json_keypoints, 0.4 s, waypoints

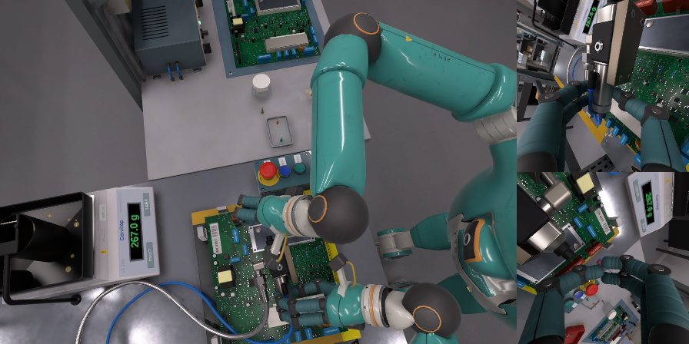R 569 -161 153, 44 -27 -86, 76 -40 52, 0, tips 0 -7 129, 12 7 130, -12 5 129. L 536 -10 118, 78 -21 -59, -62 -35 -70, 22, tips 0 20 145, 12 -18 146, -12 -20 146. Camera 571 -29 737, -4 -35 -93, -98 19 -3
{"right": {"points": [516.8, -128.6, 255.8, 561.8, -157.2, 147.9, 577.0, -165.2, 158.2], "thumb": [0.0, -7.3, 129.0], "index": [11.5, 6.5, 130.2], "middle": [-11.5, 4.5, 129.3]}, "left": {"points": [442.3, 15.4, 188.9, 522.7, -17.4, 103.4, 549.1, -2.8, 133.0], "thumb": [0.0, 20.4, 145.1], "index": [11.5, -18.3, 145.9], "middle": [-11.5, -19.5, 146.1]}}

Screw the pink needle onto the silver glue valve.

{"right": {"points": [516.2, -122.9, 256.3, 558.3, -154.5, 148.0, 573.4, -162.7, 158.1], "thumb": [0.0, -5.6, 128.6], "index": [11.5, 3.9, 129.1], "middle": [-11.5, 5.2, 129.3]}, "left": {"points": [442.0, 15.9, 189.4, 526.8, -15.1, 109.1, 544.1, -5.5, 128.4], "thumb": [0.0, -7.8, 131.1], "index": [11.5, 0.2, 139.0], "middle": [-11.5, 4.6, 135.0]}}
